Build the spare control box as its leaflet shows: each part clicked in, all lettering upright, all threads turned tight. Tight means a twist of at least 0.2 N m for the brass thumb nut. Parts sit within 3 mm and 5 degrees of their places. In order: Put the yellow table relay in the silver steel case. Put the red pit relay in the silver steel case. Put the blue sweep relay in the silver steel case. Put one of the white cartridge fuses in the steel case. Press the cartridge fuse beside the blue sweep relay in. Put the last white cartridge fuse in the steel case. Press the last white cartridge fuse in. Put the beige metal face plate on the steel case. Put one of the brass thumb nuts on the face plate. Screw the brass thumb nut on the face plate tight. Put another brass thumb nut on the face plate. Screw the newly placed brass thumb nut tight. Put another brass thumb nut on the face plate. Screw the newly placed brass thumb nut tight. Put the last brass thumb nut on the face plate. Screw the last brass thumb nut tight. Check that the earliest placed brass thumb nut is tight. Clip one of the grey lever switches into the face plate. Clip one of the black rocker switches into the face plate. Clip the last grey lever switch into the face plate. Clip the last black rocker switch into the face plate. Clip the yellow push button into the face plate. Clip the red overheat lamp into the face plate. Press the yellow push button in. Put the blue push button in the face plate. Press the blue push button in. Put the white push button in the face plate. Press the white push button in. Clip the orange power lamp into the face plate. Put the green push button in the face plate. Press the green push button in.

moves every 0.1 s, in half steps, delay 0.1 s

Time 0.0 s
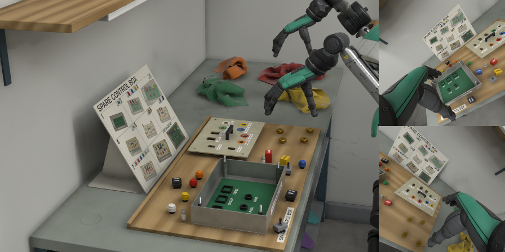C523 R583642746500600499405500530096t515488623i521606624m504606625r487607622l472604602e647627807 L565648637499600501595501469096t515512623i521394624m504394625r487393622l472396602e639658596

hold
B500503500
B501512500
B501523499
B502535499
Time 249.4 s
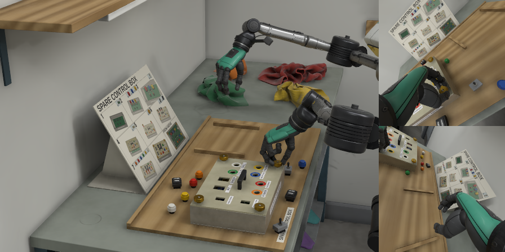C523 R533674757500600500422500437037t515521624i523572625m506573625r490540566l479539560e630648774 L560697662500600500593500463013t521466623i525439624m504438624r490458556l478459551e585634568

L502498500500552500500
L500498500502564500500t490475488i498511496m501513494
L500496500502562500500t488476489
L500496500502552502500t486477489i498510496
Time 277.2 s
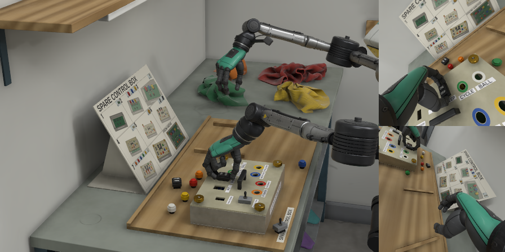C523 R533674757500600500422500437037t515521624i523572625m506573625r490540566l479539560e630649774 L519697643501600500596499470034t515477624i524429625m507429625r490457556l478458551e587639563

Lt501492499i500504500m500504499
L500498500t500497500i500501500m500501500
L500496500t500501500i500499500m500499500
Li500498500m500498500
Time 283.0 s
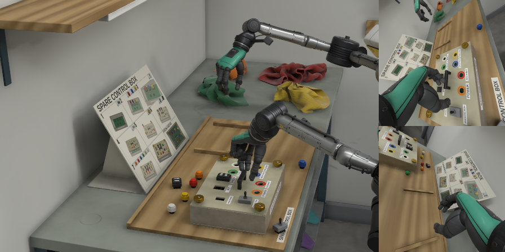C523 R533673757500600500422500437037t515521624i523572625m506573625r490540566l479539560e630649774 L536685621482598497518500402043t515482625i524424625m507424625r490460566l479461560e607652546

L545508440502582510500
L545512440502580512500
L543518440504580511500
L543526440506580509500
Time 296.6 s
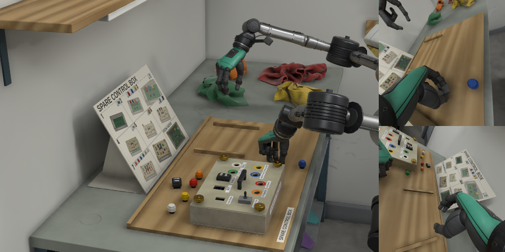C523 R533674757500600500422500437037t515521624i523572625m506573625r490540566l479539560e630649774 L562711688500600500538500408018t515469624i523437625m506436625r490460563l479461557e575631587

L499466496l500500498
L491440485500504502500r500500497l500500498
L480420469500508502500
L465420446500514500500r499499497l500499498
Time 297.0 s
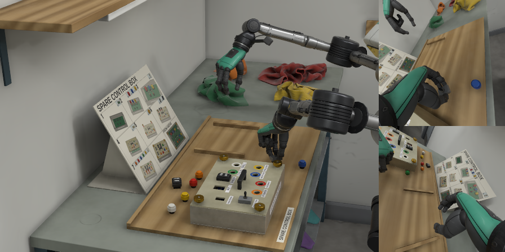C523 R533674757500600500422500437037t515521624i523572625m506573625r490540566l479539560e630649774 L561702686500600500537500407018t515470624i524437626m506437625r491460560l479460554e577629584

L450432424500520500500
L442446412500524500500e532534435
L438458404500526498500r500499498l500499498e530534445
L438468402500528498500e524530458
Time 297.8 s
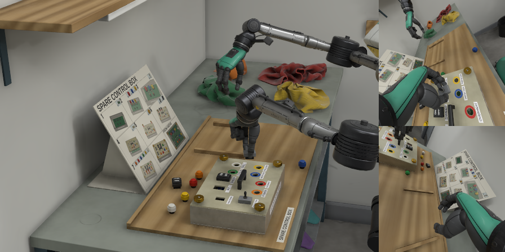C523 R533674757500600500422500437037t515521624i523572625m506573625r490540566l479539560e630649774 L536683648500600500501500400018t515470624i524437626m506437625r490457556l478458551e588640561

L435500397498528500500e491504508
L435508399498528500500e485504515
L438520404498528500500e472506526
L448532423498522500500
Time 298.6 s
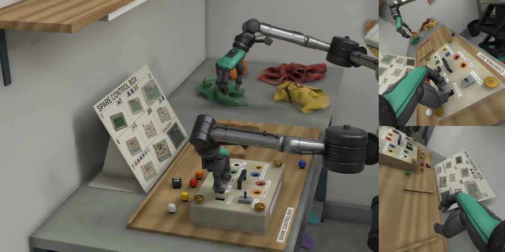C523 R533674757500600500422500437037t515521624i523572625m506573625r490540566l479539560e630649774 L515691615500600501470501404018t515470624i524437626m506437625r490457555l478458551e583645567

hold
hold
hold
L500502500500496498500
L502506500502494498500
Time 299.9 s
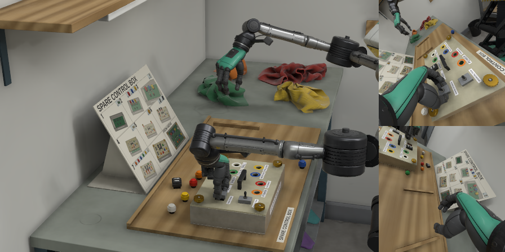C523 R533674757500600500422500437037t515521624i523572625m506573625r490540566l479539560e630649774 L516696615501600501473501404018t515470624i524437626m506437625r490457555l478458551e583647566

L500502500
hold
hold
hold
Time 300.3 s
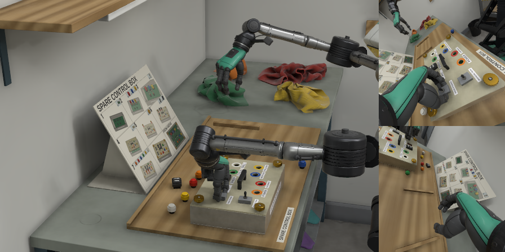C523 R533674757500600500422500437037t515521624i523572625m506573625r490540566l479539560e630649774 L515697615501600501473501404018t515470624i524437626m506437625r490457555l478458551e582647566

Lt500495499i500503499m500503499
L502496500t500501500i500501500m500501500
Li500499500m500499500
L500496500t500501500i500498500m500498500
L500492500t500501500i500497500m500497500
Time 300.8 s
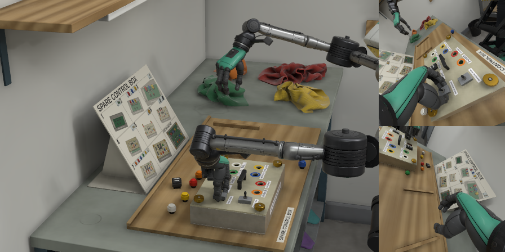C523 R533674757500600500422500437037t515521624i523572625m506573625r490540566l479539560e630649774 L516697615501600501472501404020t515472624i524437626m506436626r490457555l478458551e583647566

L500486500t500502500i500497500m500497500
L500480500i500497500r500501501l500501501
L500478498r500501502
L502484498498500502500r500501505l501502505
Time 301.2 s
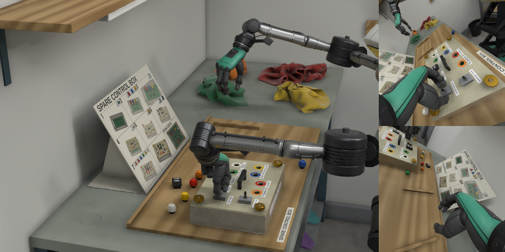C523 R533674757500600500422500437037t515521624i523572625m506573625r490540566l479539560e630649774 L515694615501600501473501404025t514473624i524433626m506433625r490457556l478459551e583646566

L500490498r500501504l501501504
Lr500502506
L500498500r500501505l501501503
Lr500501505e502494500
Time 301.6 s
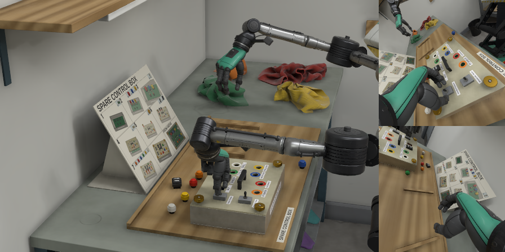C523 R533674757500600500422500437037t515521624i523572625m506573625r490540566l479539560e630649774 L515692615500600500473500404026t514474624i524432626m506433625r490459561l479460555e583646566

Lr500500502l500501502
Lr500500501l500500502
Lt501497500i500504500m500503500
L502500500t501495500i500506500m500505500
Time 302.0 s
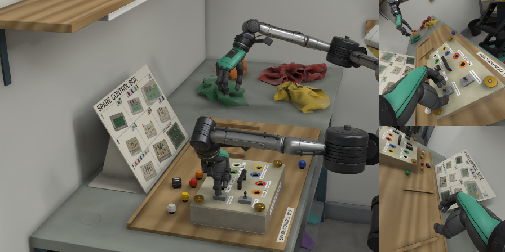C523 R533674757500600500422500437037t515521624i523572625m506573625r490540566l479539560e630649774 L515692615500600500473500404026t514474624i524432626m506433625r490460565l479461558e583645566

L500504500i500506500m500505500
L500504500t500496500i500506500m500506500
L500504500t500496500m500505500
Lt500496500
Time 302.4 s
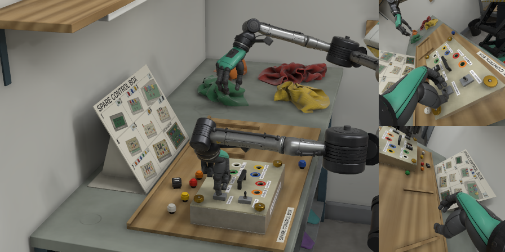C523 R533674757500600500422500437037t515521624i523572625m506573625r490540566l479539560e630649774 L515692615500600500473500404015t515469624i524439626m506438626r490460566l479461559e583645566

L502504500t500497499i499503499m500502499
L502504500t501491497i499506498m500505498r500500498l500499498
L500504500t500499500i500500499m499500500r499500500l500500501
L500510500i500498500m500499500r500500501l500500501
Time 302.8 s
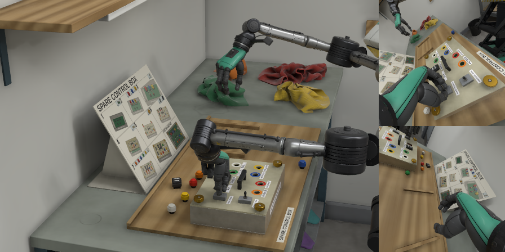C523 R533674757500600500422500437037t515521624i523572625m506573625r490540566l479539560e630649774 L515693615500600500473500404005t516463623i523444625m506443625r490460565l479461559e583646566

L500516500m500497501
L502524498i500499501
L500530498m500495504
L499534496i501498501m501493504
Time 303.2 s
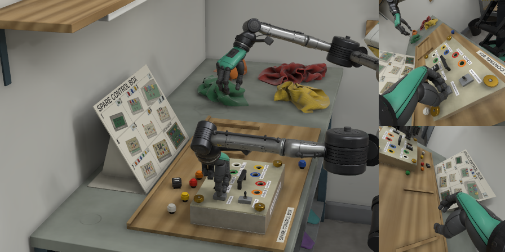C523 R534673757500600500422500437037t515521624i523572625m506573625r490540566l479539560e630649774 L516694615500600501472501404004t515464624i523443625m506446622r490460566l479461560e583646566

L497536495m501492505
L497536495i501496502m501490506
L499534494i501495502m501489506
L499522494m501487507
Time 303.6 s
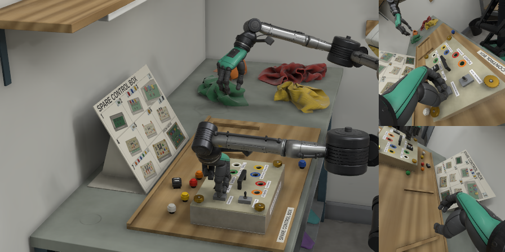C523 R534673757500600500422500437037t515521624i523572625m506573625r490540566l479539560e630649774 L516695616499600502473501404004t515465624i523445624m506448622r490460566l479461560e583647566

L497506495t499499500i501494502m501486507
L497482495i501494502m501485507
L500458498m501485507e504482501
L502460500i500501499m499500500e504482501
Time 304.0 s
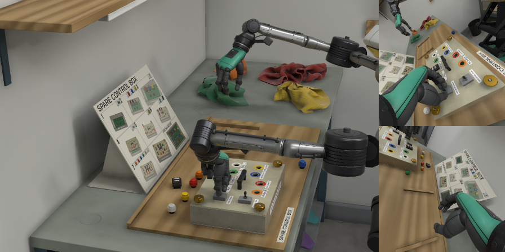C523 R533674757500600500422500437037t515521624i523572625m506573625r490540566l479539560e630649774 L515692615501600500473501404012t515464624i524439626m507435629r490460566l479461560e583646566

Li500503499m499508497e500490502
L500498500t501500500m499509496
hold
L500504500m500502499
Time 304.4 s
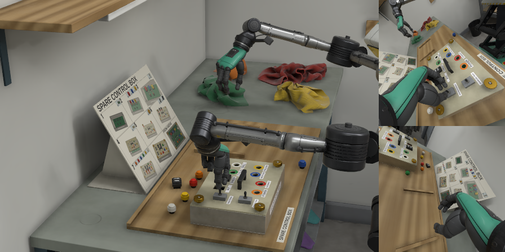C523 R533673757500600500422500437037t515521624i523572625m506573625r490540566l479539560e630648774 L515688615500600500473500404008t515464624i524442625m506441626r490460566l479461560e583644567

L500520500
L500538500
L500538500
L500528500
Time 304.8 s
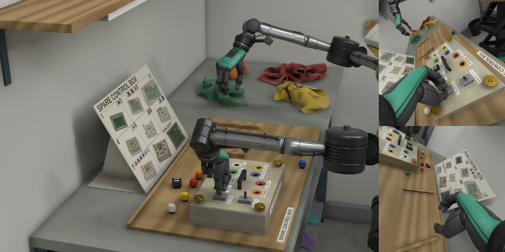C523 R533673757500600500422500437037t515521624i523572625m506573625r490540566l479539560e630649774 L515694615500600500473500404007t515464624i524442625m506442625r490460566l479461560e583645566

L500528498
L499538496i500499501
L497544495i500497501m501497501
L496548493t500499500
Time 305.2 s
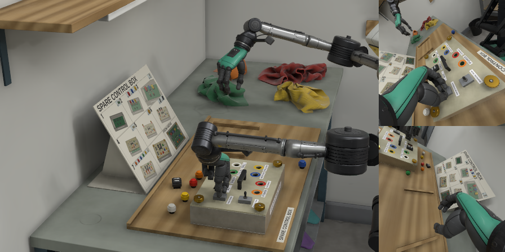C523 R534673757500600500422500437037t515521624i523572625m506573625r490540566l479539560e630648774 L516695616499600502473502404006t515466625i523446624m506445624r490460566l479461560e583647566

Li500494502m501496502
L495544493i500494503m500495503
L495530493i501493503
L495512493t501498500i501492503m500495503
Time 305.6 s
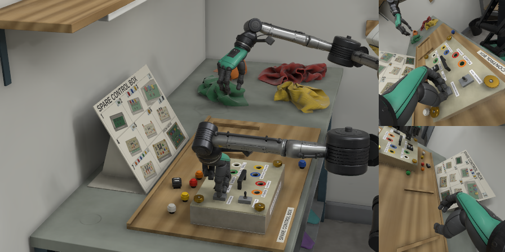C523 R534673757500600500422500437037t515521624i523572625m506573625r490540566l479539560e630649774 L516695616499600502473501404006t514465624i523445624m506444624r490460566l479461560e583647566

L495484493i501492503m500495503e500486502
L495460495i501493503m500495503
L500462500t500501500i500499500m500499500
L504482501t500501500i500504499m500502499
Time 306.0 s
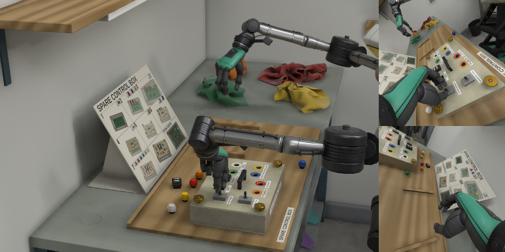C523 R533674757500600500422500437037t515521624i523572625m506573625r490540566l479539560e630648774 L515690615500600501473501404011t515463624i524437627m506438627r490460566l479461560e583645567

Li500504498m500503498
Li500503499
hold
hold
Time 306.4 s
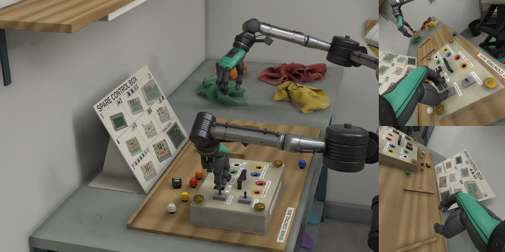C523 R533673757500600500422500437037t515521624i523572625m506573625r490540566l479539560e630648774 L515689615500600500473500404008t515464624i524442625m506441625r490460566l479461560e583644567

L497492505500494500500t500506500i500494500m500495500
L492486512500486500500t500512500i500489500m500489500
L483490528500468500500t500514500i500486500m500487500
L472500544498450502500
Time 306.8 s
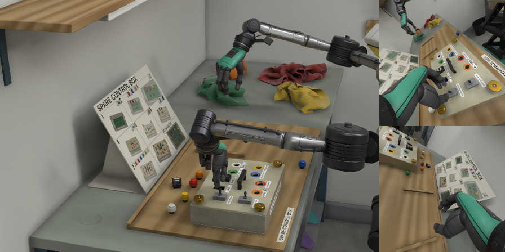C523 R533673757500600500422500437037t515521624i523572625m506573625r490540566l479539560e630648774 L514687617500600500480500402024t515472624i524434625m506434625r490460566l479461560e583644567

Re498500500 L466508556498436502500e505492495
L461516563500428500500m500498500e504488499
L460520565500424502500e500488508
L458520565500424502500e493482516
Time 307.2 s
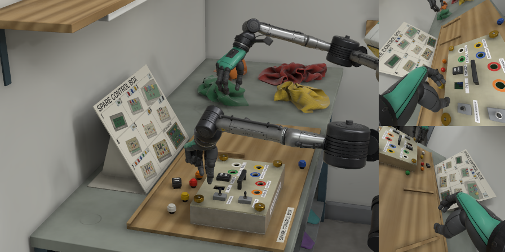C523 R533673757500600500422500437037t515521624i523572625m506573625r490540566l479539560e630648774 L506689629501600499529499404038t515479624i524427626m506427625r490460566l479461560e583642566

L460524565500424502500e487470529
L460524567500424502500e478474541
L460526567500426502500e471486551
L458528567500426502500e464492566
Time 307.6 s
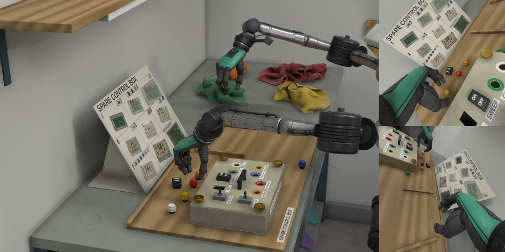C523 R533673757500600500422500437037t515521624i523572625m506573625r490540566l479539560e630648774 L497694643501600500576499435038t515479624i524427626m506427625r490460566l479461560e580637573

L458530565498424502500e459496580
L459532563498426502500e462496597
L464526556499436504500
L472524544498450502500
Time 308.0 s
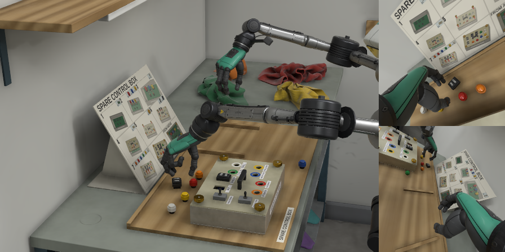C523 R533674757500600500422500437037t515521624i523572625m506573625r490540566l479539560e630648774 L489700657501600501599499483038t515480624i524427626m506427625r490460566l479461560e573636590

L482520530498466502500e485520556
L491518516498480502500e490524531
L497510505
hold
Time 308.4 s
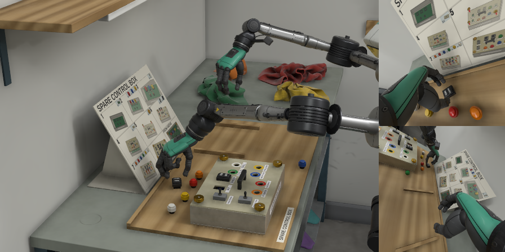C523 R533673757500600500422500437037t515521624i523572625m506573625r490540566l479539560e630648774 L485705663500600500600500506038t515480624i524427626m506427625r490460566l479461560e569639603

L502500500500500500500
hold
L500500500
L500508500
L502516502
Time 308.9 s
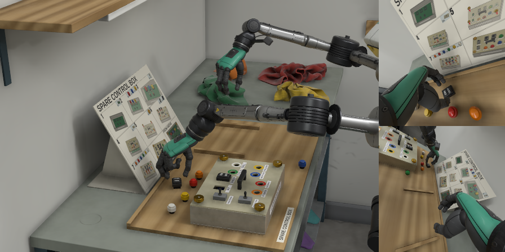C523 R533674757500600500422500437037t515521624i523572625m506573625r490540566l479539560e630648774 L485705663500600500600500506038t515480624i524427626m506427625r490460566l479461560e569640603

L502520502
L500522502
L500518500
L500512500
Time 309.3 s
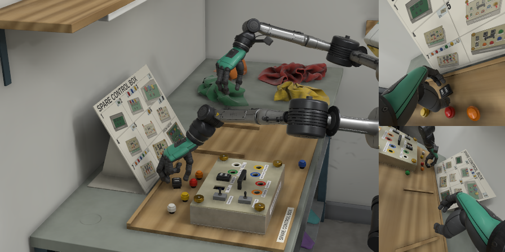C523 R533674757500600500422500437037t515521624i523572625m506573625r490540566l479539560e630648774 L485709663500600500600500506038t515480624i524427626m506427625r490460566l479461560e568642604

hold
hold
hold
Lt500494500i500505500m500505500
hold
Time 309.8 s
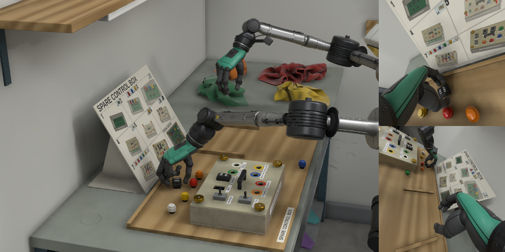C523 R533674757500600500422500437037t515521624i523572625m506573625r490540566l479539560e630648774 L485711663500600500600500506038t515480624i524427626m506427625r490460566l479461560e568642604

Lt500495500i500506500m500505500
Lt500496500i500506500m500505500
Lt500496500i500506500m500505500
Lt500501500i500501500m500502500
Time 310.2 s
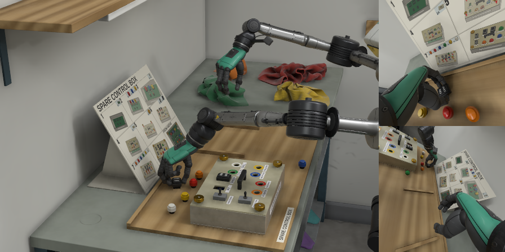C523 R533674757500600500422500437037t515521624i523572625m506573625r490540566l479539560e630648774 L485711663500600500600500506026t515474625i524433626m506433625r490460566l479461560e568642604

Lt500495499i499502499m500501499r500500499l500500499
L502500500t501490497i499504498m500503498r500500497l500500498
Lt501487496i499506498m500504498l501500497
Lt501488497m500505498r500500497
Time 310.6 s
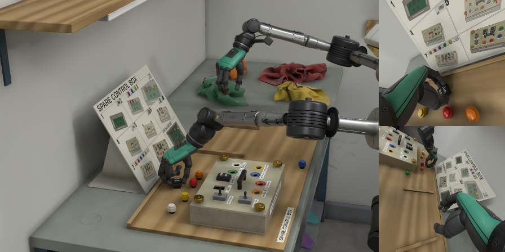C523 R533674757500600500422500437037t515521624i523572625m506573625r490540566l479539560e630648774 L485711663500600500600500506025t515474624i524434625m506434625r490460565l478461559e568642604

L500492500r500500497l501499497
L500478502500502500500
L506466511500516500500r500500497l500500498
L516458527500534500500r500500497l500500498
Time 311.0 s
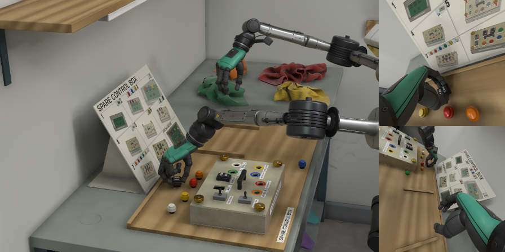C523 R533674757500600500422500437037t515521624i523572625m506573625r490540566l479539560e630648774 L485709663500600500600500505024t515473624i524434625m507434625r491460561l479460555e568642604

L523458542502552500500e505488483
L529468555502568500500r499499497l500499498e503496485
L532480561500576500500
L534492560500578500500
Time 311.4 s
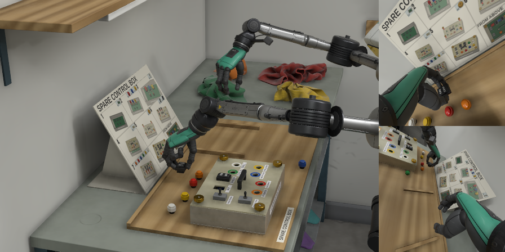C523 R533673757500600500422500437037t515521624i523572625m506573625r490540566l479539560e630648774 L490701672500600500595500469024t515473624i524434625m507434625r490460558l479460553e569640600

L532498561502576500500r500499499l500499499
L530506559502574500500
L529518553502568500500
L523532542500554500500r500498499
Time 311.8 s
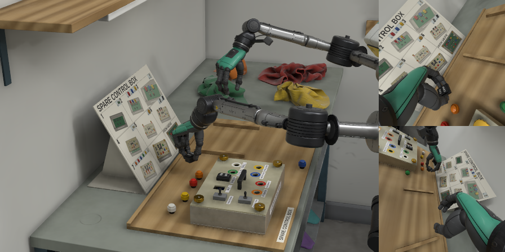C523 R533674757500600500422500437037t515521624i523572625m506573625r490540566l479539560e630648774 L497700685500600500563500422024t515473624i524434625m507434625r490459557l478459551e568647603

L515536526500536500500
L506530511e498516513
L502520502502504500500e499504504
Le500502500
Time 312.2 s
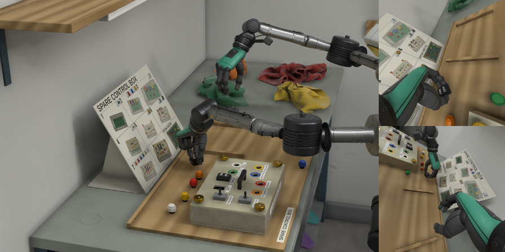C523 R533674757500600500422500437037t515521624i523572625m506573625r490540566l479539560e630648774 L501707691500600500539500408024t515473624i524434625m507434625r490457556l478458551e567654609

hold
hold
hold
L502504502498500502500
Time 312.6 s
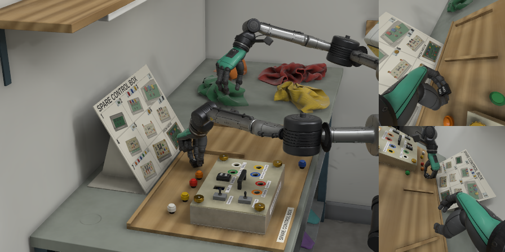C523 R533674757500600500422500437037t515521624i523572625m506573625r490540566l479539560e630648774 L501708691500600501538500408024t515473624i524434625m507434625r490457556l478458551e567654609

L504508501497500505500
L504508499497500505500
L502508500
L500506500498500502500
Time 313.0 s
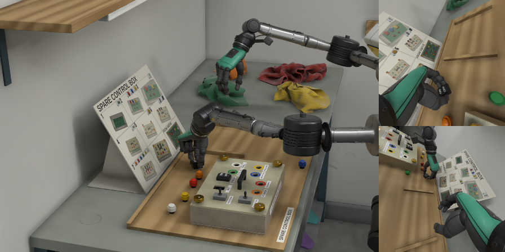C523 R533674757500600500422500437037t515521624i523572625m506573625r490540566l479539560e630648774 L501710691498600499538500408024t515473624i524434625m507434625r490457556l478458551e567654608

L500504502
L502502502
L502502500
hold
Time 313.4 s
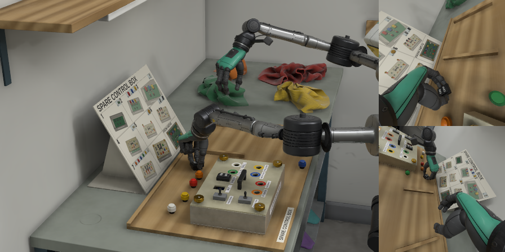C523 R533674757500600500422500437037t515521624i523572625m506573625r490540566l479539560e630648774 L501711691497600498538499408024t515473624i524434625m507434625r490457556l478458551e567654608

hold
hold
hold
hold
